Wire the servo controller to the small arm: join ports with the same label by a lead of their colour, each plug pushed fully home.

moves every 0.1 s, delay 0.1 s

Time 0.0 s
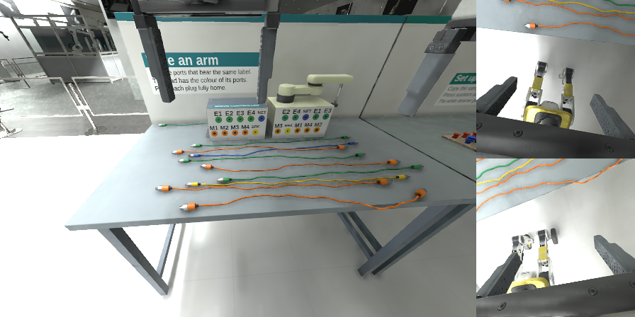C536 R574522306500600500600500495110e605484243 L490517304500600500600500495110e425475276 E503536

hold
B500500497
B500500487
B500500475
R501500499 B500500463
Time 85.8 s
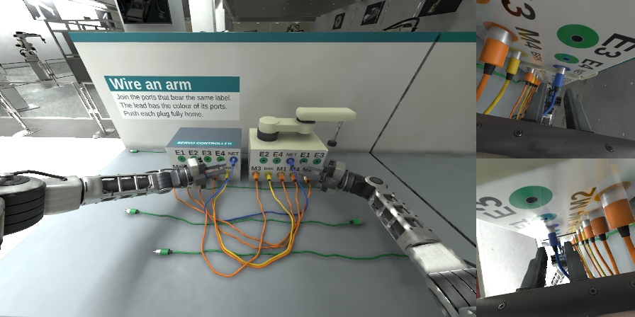C536 R558597365415506552505600496026e594586265 L485597367589509546508400506026e399554292 E503536

R517506495490510487500e528486480 L476506494491490513500
R518507496490510487500 L475506497490490514500
R519507498490510487500 L475506499490490514500
R519507499490509487500 L475506501490490513500
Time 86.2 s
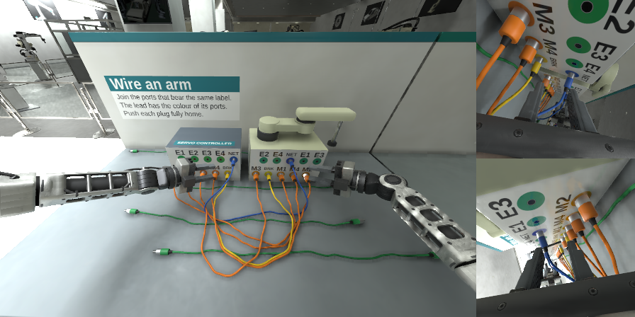C536 R566599362427530561521595479035e606580256 L474599364577532555525405521035e390546286 E503536

R519506501489509487500 L475507503490490513500
R519506503489510487500 L474507504490490513500
R519507505490510487500 L474506504491490514500
R519508505490510487500 L474506504491490514500
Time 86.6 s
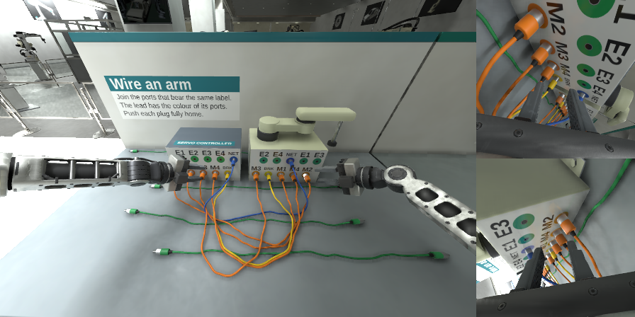C536 R574602362444553564535585460035e613571255 L463601365560554559538416539035e389533287 E503536

R519507504489510487500 L474506504490490514500e515469509
R519507504489510487500 L473506504490490514500e513477507
R519507505490510487500 L473506503490490514500e510485505
R519507504490510486500 L473505503490489513500e506493503
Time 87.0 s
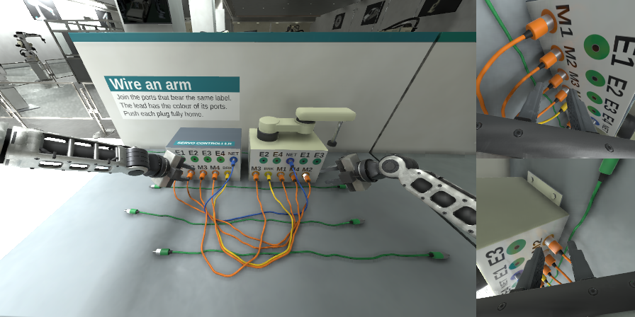C536 R582605364465572561543569442035e614566259 L451604366537573557547432556035e394521290 E503536

R519506504489510486500 L474505503491490513500e503502503
R519506504489510487500 L474506502491490513500e502508504
R519507503490510487500 L473507502490490514500e503510505
R519507503490510487500 L474507502490489514500e506511507
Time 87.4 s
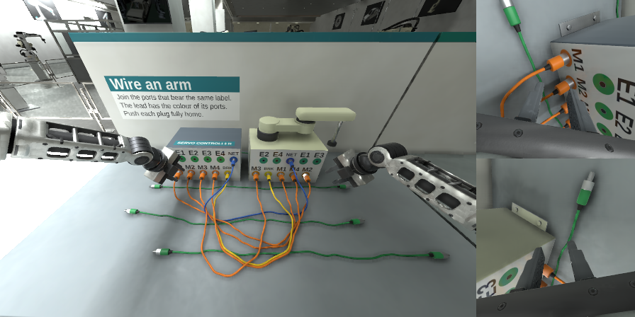C536 R591608366490585551545550426035e611563267 L439607367513586550549451572035e396521291 E503536

R518506503490510487500 L474507502491489514500e507514508
R518506503490510486500 L474507501491490513500e508516509
R518506502490509486500 L473507501490490513500e511515510
R518506502490509487500 L474508501490490514500e516512512
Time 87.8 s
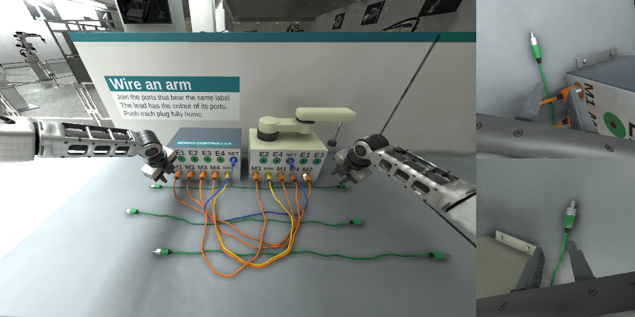C536 R599611367515592537541529413035e605561275 L428609368487592537544472585035e399527294 E503536

R518506502489510487500 L475508501491490514500
R517505502490510487500 L476508501491490513500e520514513
R514503502492508489500 L480507500493492511500e516515510
R510502501494505492500 L487504500495494508500e512511507
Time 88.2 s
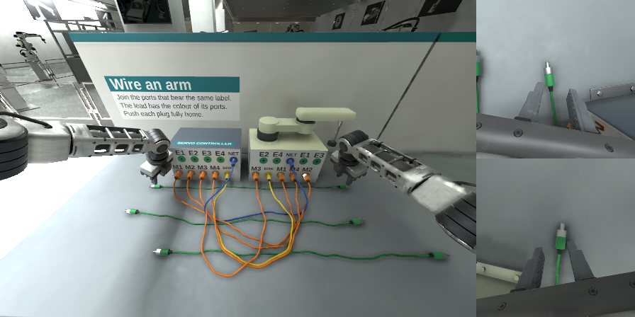C536 R607614367537591519531507405035e594559286 L417613369464591519534493594035e407532300 E503536

R505501500 L493501500
R502500500500501499500 L498500500499499501500
hold
R500501500500500500500
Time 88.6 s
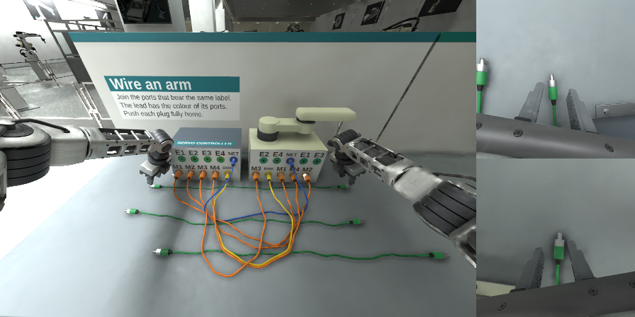C536 R609614368544589512526500403035e589557290 L413614369457589513529500596035e410535302 E503536

hold
R500501500 L500501500
R500506500 L500506500
R499512500500499500500 L500512500
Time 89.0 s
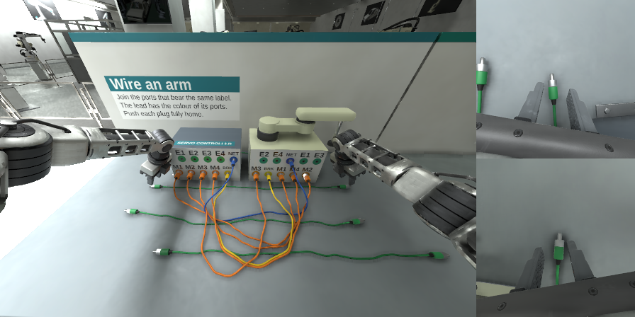C536 R610614368544589512526500403035e589558290 L413614369457589513529500596035e410535302 E503536

R499516500 L500516501
R499517500 L500518501
R499515500 L500516500
R500512499 L500511500
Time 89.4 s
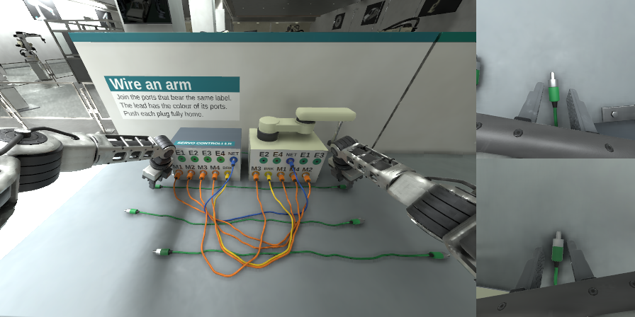C536 R609621368544589512527500404035e587560290 L413621369457589513529500596035e412540302 E503536

R500507500 L500506500
R500503500 L500503500
hold
hold
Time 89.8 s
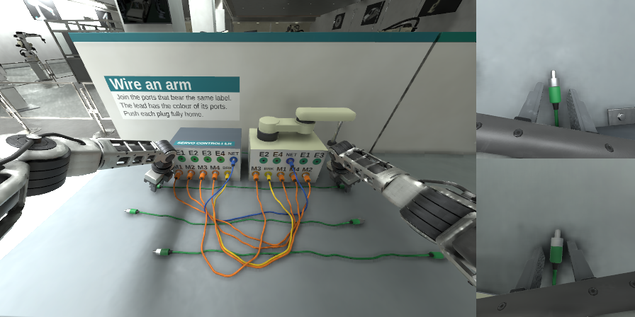C536 R609624368544589512527500404035e586561290 L413624369457589513529500596035e413542302 E503536

R500500500500500500465 L500500500500500500465
hold
hold
hold
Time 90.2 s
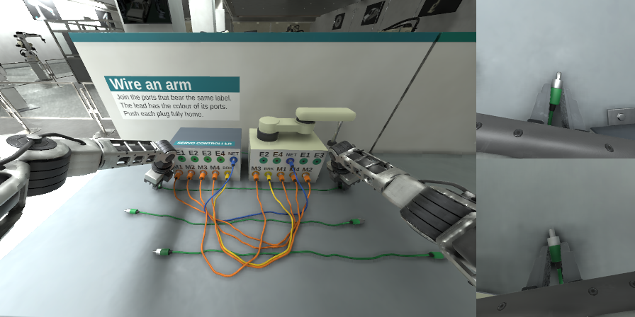C536 R609624368544589512527500404016e586561290 L413624369457589513529500596016e413542303 E503536

hold
hold
R500490498 L500491498
R500480496500499500500 L500480497500501500500
R499471494500492500500 L500473496500508500500e484477494
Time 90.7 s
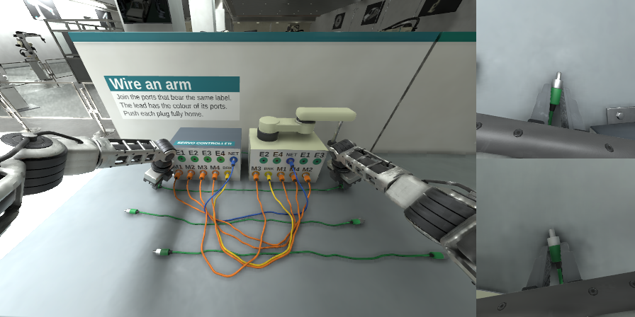C536 R609621367544589512527500404016e587561289 L413621368457589513529500596015e412541302 E503536

R497467492500486500500 L501472495500515500500
R495467489500483500500 L502472495500518500500
R492468487500482500500e530489479 L503473494500519500500
R491468485500482500500 L504473493500519500500
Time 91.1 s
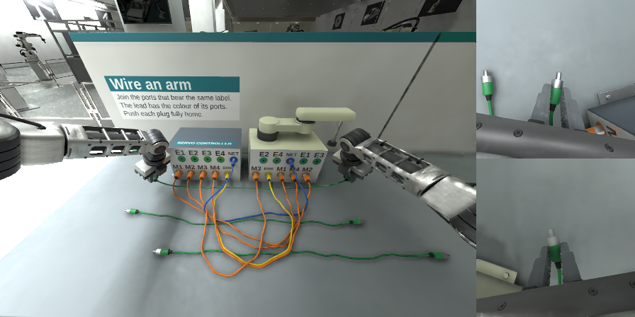C536 R607607363540589522547501412016e599558282 L414609366461589523549500587015e404531298 E503536

R490469485499482500500 L504473492500518501500
R487470485499481500500 L504473491500518501500
R483472486500482499500 L505473491500519501500
R477476487500482499500 L507474490500519501500e485486483
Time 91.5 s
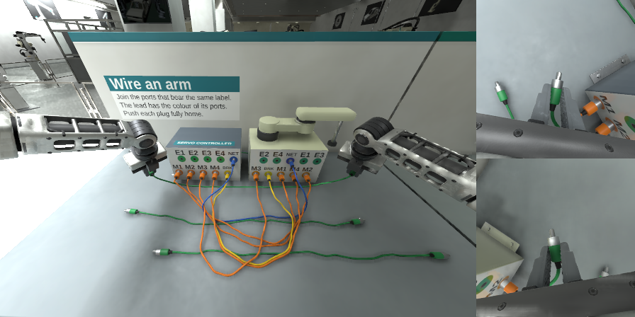C536 R601595357533589532569501428016e609554273 L417598362469589533572499570015e395525291 E503536

R472481488500482500500 L510475490500519501500
R468488491500481500500 L517480490500519500500
R465493493499481500500 L522485491500519500500
R462498495499482500500e498498503 L526492492500518500500
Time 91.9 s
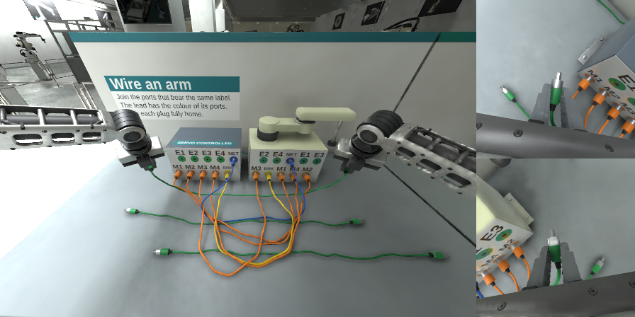C536 R588588353524588540586500449016e613552270 L423589358479589541589500546015e389520284 E503536

R461501496500482500500 L529498494500518500500
R462503500500482500500 L529504500500519500500
R464506504500482500500 L527508506500519500500
R469511514500482501500 L522511514500519500500
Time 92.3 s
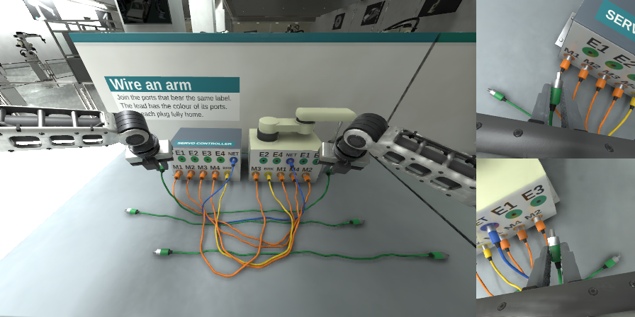C536 R571589352513589545597499474016e611552272 L435589357491588546598500520015e389520284 E503536

R477514522500483501500 L516513520500518500500
R487515525500488500500 L509514523500513500500e512504512
R495514524501494500500 L504513522500507500500
R499510519 L502509518
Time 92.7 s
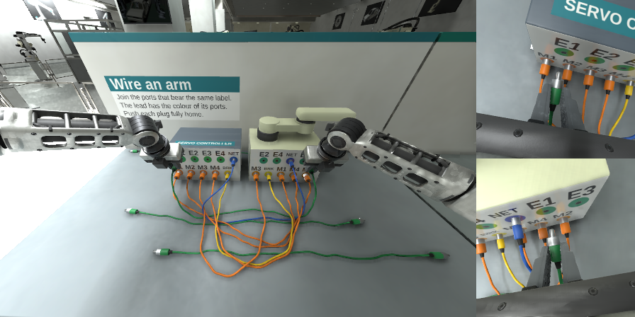C536 R563594361502589546600500495016e605555278 L441594365501589547600500497015e394522289 E503536

R501507513 L501506513
R501503507500500500500 L500503507
hold
hold
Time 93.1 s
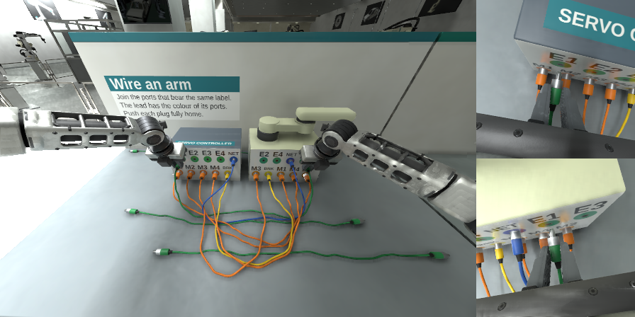C536 R563597366502589547600500496016e602556280 L442597370502589546600500496015e397524292 E503536

hold
R500499502 L499499503
R500499504 L499499507500501500500
R499499505 L500500507
R500499505 L500500506
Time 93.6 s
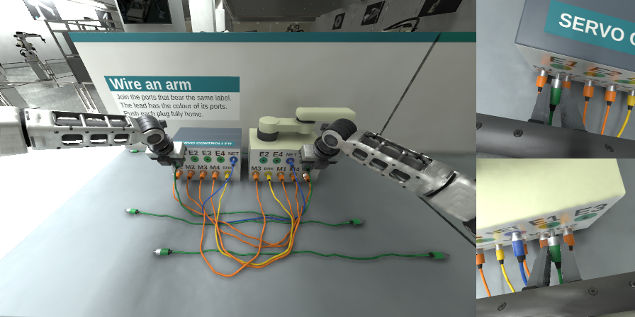C536 R563597367502588547600500496016e601556281 L441596372502589546600500496015e398524293 E503536

R500499505 L501500505
R500500506 L501500506
R501500508 L500500508
R501500510 L500500510
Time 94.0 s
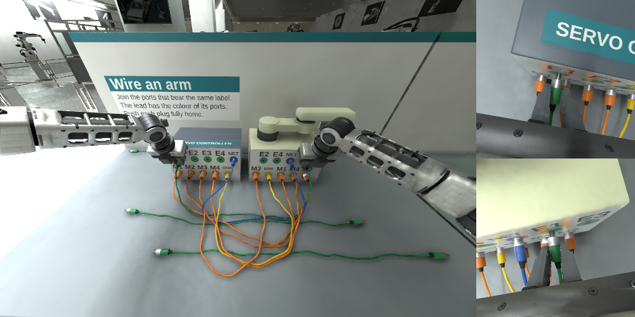C536 R563597369502589546600500496016e600556283 L441596374502589546600500495015e399525294 E503536

R501499511 L500499511501500500500
R501499511 L500499511
R501499509 L500498509
R501499509502500500500
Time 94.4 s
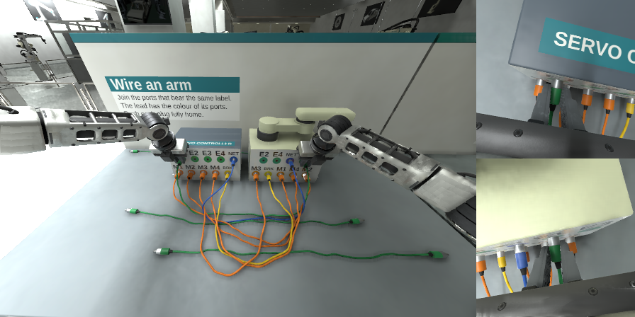C536 R563597372502589545600500496016e597556286 L442597377502589545600500495015e401526297 E503536

hold
hold
R501500506 L500499506
R501500503 L500500503
R501500501 L500500501501500500500
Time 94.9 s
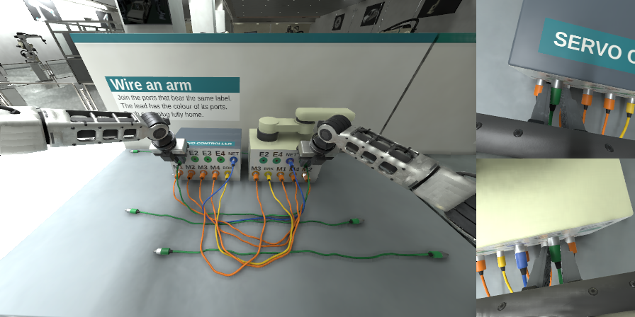C536 R563597372502589545600500497016e598556285 L442596377502589545600500495015e401526296 E503536

R500500501500500500513 L500500501500500500513
hold
L500500500
hold
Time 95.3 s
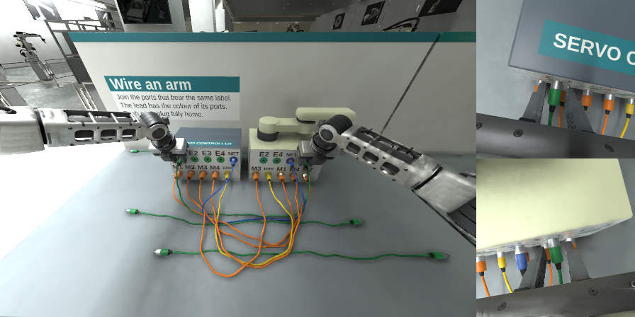C536 R563596371501589545600500497029e598556284 L442596376502589546600500495028e401525295 E503536

R500500499
hold
hold
R500493492e506495497 L499493493
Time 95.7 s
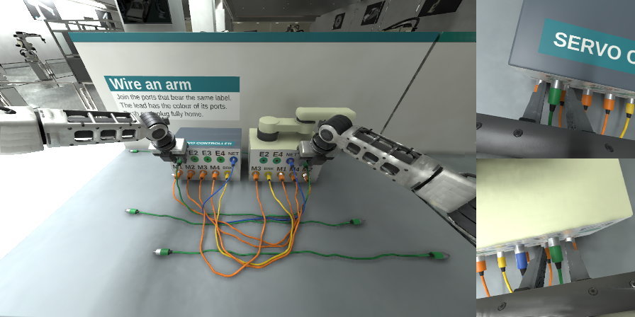C536 R563596371502589545600500497029e598556284 L442596376502589546600500495028e400525295 E503536

R501485484500501500500e512492493 L499485484499499500500
R503477474500505500500e516491489 L499478475500496500500
R507475467500508500500 L499478470500492500500
R516481466500513500500 L499485470500486500500e491485488
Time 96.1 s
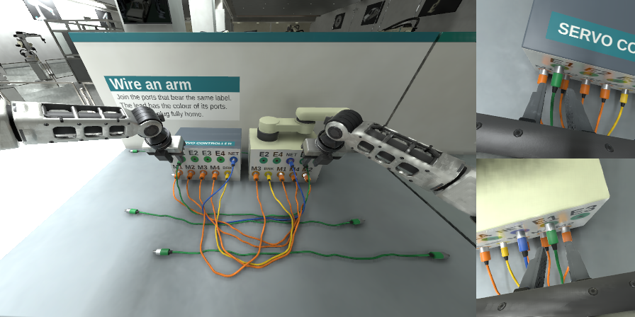C536 R564589363504589545600500492029e603553281 L441589368500589546600500499028e396522292 E503536

R525492467499517500500 L499493471500482500500
R532503471499518500500 L500501472499481500500
R535508474500518500500 L500506473499481500500
R535511476500519500500 L501511474500481500500
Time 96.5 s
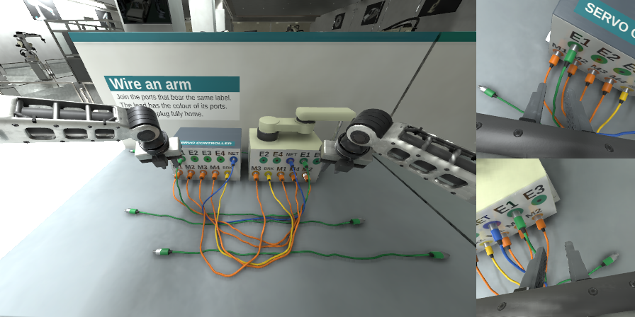C536 R575587349515589543595500468029e611551272 L441587356489589544597500525028e393517288 E503536

R535512476500519500500 L502513474500481500500
R535512476499518500500 L502514474500481500500e507499506
R535512475499518500500 L501514474500481500500
R535512475500518500500 L501514475500481500500
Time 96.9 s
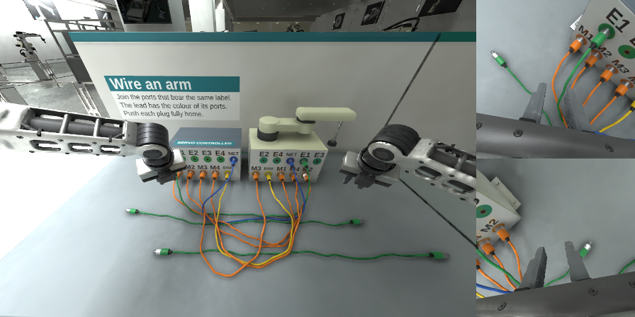C536 R590592338526589537582500443029e618551261 L441593344476589539586500551028e395518289 E503536

R535512476500518500500 L502514474499481500500
R534511476500518500500 L502514474499481500500
R534511475500519499500 L502514474500481500500
R535512475500519499500 L501514474500481500500
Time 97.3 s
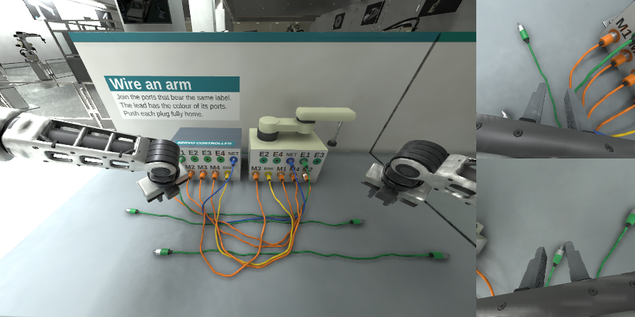C536 R606597327535589529564500423029e623549251 L442599333466589530568501574028e398520293 E503536

R534512475499518500500 L502514474500481500500e509506508
R534513475499518500500 L502514473500481500500e508506507
R534514475500518500500 L502514473500481500500e506509506
R533515475500518500500 L502514473500481500500e506511506
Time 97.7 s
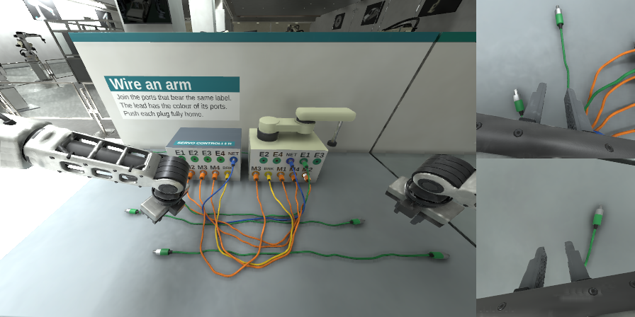C536 R621603316542589518540499408029e626546242 L442605321459589520544500590028e402523296 E503536

R531515476500518500500 L503514474500481500500e506511506
R528516478500517500500 L503513477500483499500e504509504
R525516481500515500500 L503512478500485499500e499519501
R522514484500512500500e500498497 L503511481500488500500e488547494
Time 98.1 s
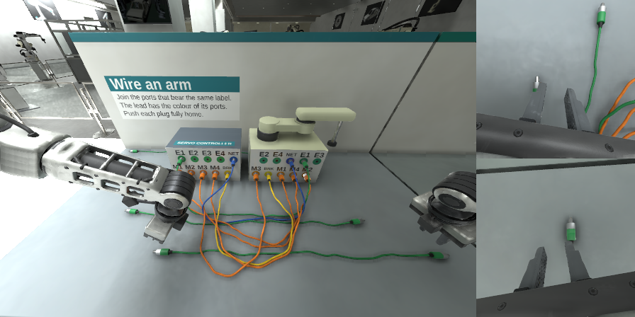C536 R634610306545589506514500401029e627543236 L444611310456589509519500598028e404528298 E503536

R517511487500510500500e501497496 L502509485500490500500e483567485
R512509490500508500500 L499506489500491500500e486561481
R507504495 L498503494e494535487
Le499512495
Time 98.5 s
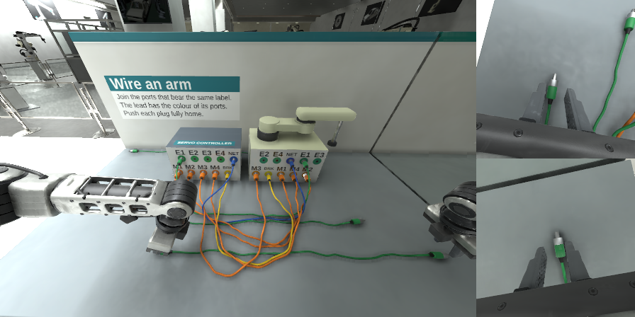C536 R641614301545589500500500400029e627541234 L444614304455589502504500600028e399551293 E503536

L500500501500500500500
R499500500
R499502500 L500501500
R500507499500501500500 L500506500500499500500
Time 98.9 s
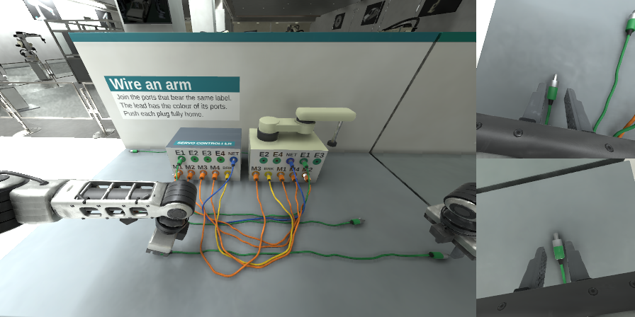C536 R641614301545589500500500400029e627541234 L444614304455589502504500600028e399554292 E503536

R500512499500502500500 L500512499500498500500
R499516500 L500517499
R500517500 L501518500500499500500e502513497
R500515500 L500515501e503510498
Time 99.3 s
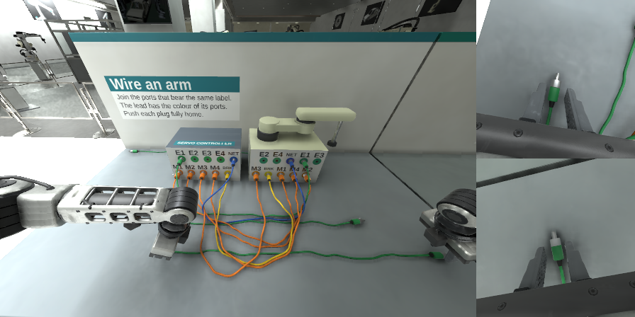C536 R640620301545589499499500400029e627543235 L444620304455589501502500600028e399556291 E503536

R500511500500501500500 L500511500
R500506500 L500506500
R500503500 L501503500
hold
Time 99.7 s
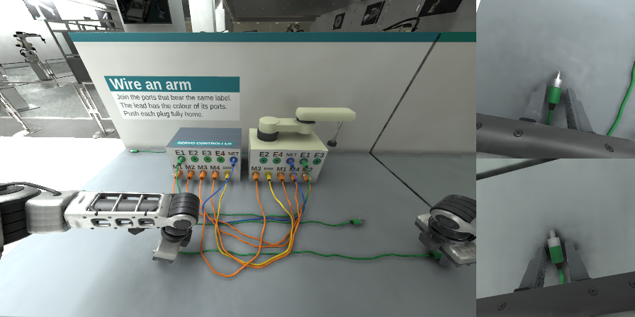C536 R641624301545589499498500400029e627545236 L444624304455589500501500600028e400559291 E503536

hold
R500500500500500500471 L500500500500500500472
hold
hold
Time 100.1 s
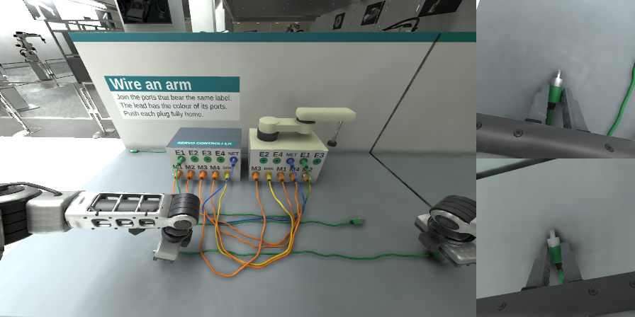C536 R641624301545589499498500400016e627545236 L444624304455589501501500600016e400559291 E503536

hold
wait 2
R500491503 L500491504
R500480508500498500500 L500481508500501500500
R499471515500492500500 L500475512500508500500
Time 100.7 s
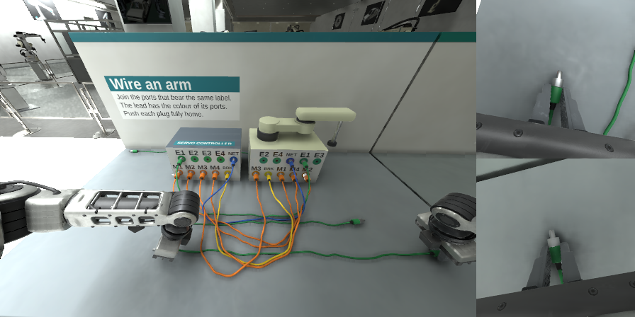C536 R640622302545589499498500400016e627545236 L444621305455589501501500600015e400559291 E503536

R497466521500486500500 L500474515500515500500
R494466525500483500500 L502475519500518500500
R492469528500482500500 L502477521500519501500
R490472530500482499500 L502479522501519501500
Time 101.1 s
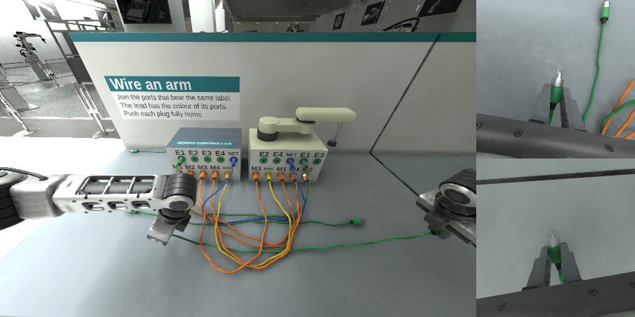C536 R639607311544589509519500402016e627543237 L445611312456589510523500597015e399553293 E503536

R489473531501482499500 L503480523501518500500
R486474531501481500500 L504481524500518500500
R482476530500481500500 L504481524500519500500e499482502
R476479528500482500500 L504481524500519500500
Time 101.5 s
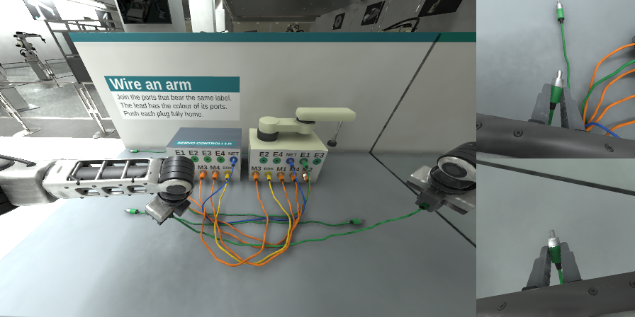C536 R633596324541589521546500411016e626544241 L447602322460589523550500587015e398547294 E503536

R471483525500482500500 L504481523500518500500
R467487523500482500500 L506481524500518500500
R464490521500482500500 L508482524500519500500
R461494517500482500500 L510484524501519500500
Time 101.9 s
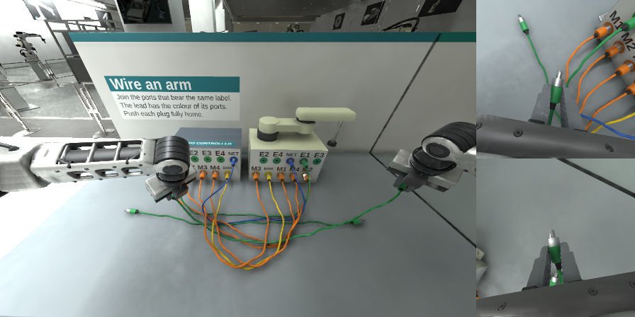C536 R620589335534589531568500427016e624546249 L449594333468589533572500570015e398540294 E503536

R460497515501482500500e495502513 L512486524501519500500
R459499513501481500500e495500513 L515489524500519500500
R459500512500481500500e493504515 L518492524500519500500
R459501512500482500500e493506514 L521497523500519500500
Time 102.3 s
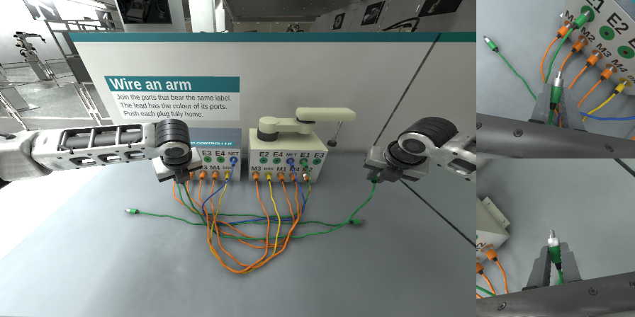C536 R602587342524589540586500449016e622547255 L455588343479589541589500546015e399537295 E503536

R459502512500482501500 L521502522501519500500
R459503514500482501500 L519506522501519500500
R462505518500482500500 L516508524500518500500
R469510525500482500500 L513510525500518500500
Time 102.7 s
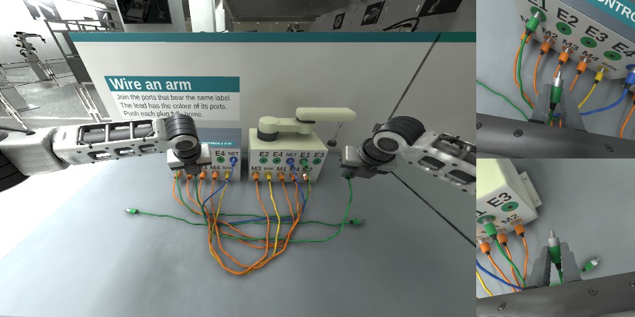C536 R584588348512589545597500474016e618550262 L463589353491589546598500519015e403537298 E503536

R477514530500482500500 L510511526500518500500e505502503
R487515530500488500500 L506512525501513500500
R495513527501494500500 L503511523501507500500
R499510520 L501510518
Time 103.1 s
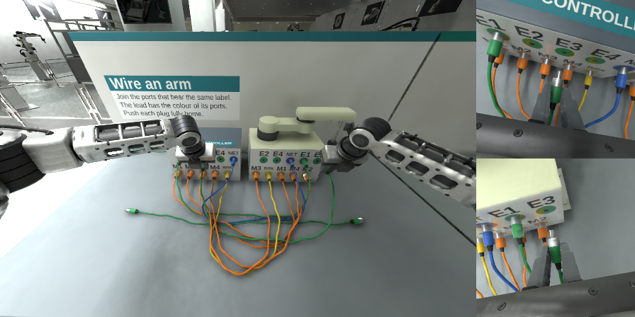C536 R576594360502589546600500495016e611554272 L467594364501588547600500498015e406538299 E503536

R501507513 L500507513
R501503506 L500503507
hold
R500500500
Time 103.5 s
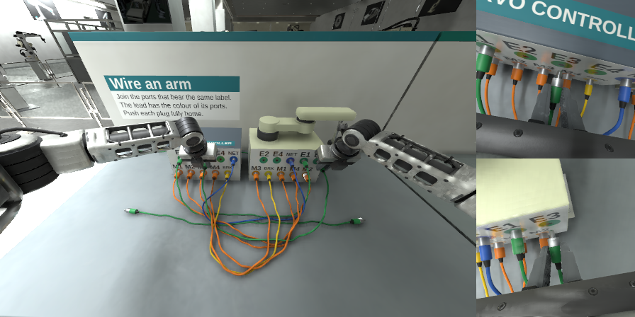C536 R576596365502588547600500497016e607555275 L467596369502588547600500496015e409540301 E503536

hold
hold
R500500502499500500500 L500500503
R500499505 L501499505
R500499506 L501499506
